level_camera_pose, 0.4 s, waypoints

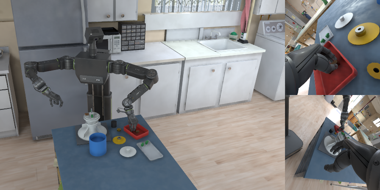R -575 999 1774, 0 100 0, 100 0 5, 44, tips 13 11 105, 20 68 105, 6 68 105, -8 33 56, -18 33 50. L -30 1173 1765, 0 100 0, -55 0 83, 7, tips 13 -29 104, 20 -49 105, 5 -49 105, -8 -35 47, -18 -35 43. Base. Camera 1202, 2 45 89, 100 -4 0
R356750694500600500600500505044t500500500i500500500m500500500r500500500l500500500 L493793691500600500445500583007t500500500i500500500m500500500r500500500l500500500 B500500500

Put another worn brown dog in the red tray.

L493795691500600500444500583000t502484494i499509497m499508497r500501501
